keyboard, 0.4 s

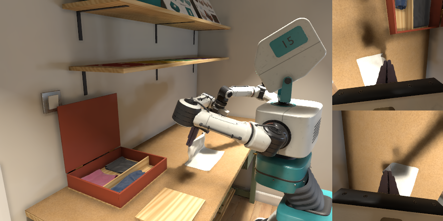R 243 474 1360, -36 93 11, 80 37 -47, 2. L 117 469 1151, -27 93 26, -81 -36 47, 2. Base. Camera 596, 0 25 97, 100 1 0

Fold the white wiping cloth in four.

R> d19 f11 s11 k1 l1 z2 L> d20 f12 s11 k1 l1 z2
